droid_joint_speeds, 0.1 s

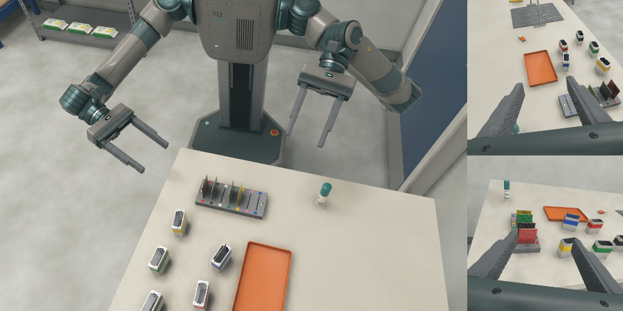R joints 53 34 -25 97 -86 67 -32, 709 -114 148, 34 88 -32, 94 -34 4, 89. L joints 72 50 -33 125 61 -93 -135, 658 275 256, 81 -22 -55, -21 -97 7, 70. Torso joints 566. Camera 1190 201 859, -59 -11 -80, -19 98 0

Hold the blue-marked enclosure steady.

[0.42, -0.39, -0.32, -0.54, -0.31, 0.04, 0.12, 0.30, 0.21, -0.38, -0.32, -0.61, -0.02, -0.09, -0.33, 0.46, 0.000]
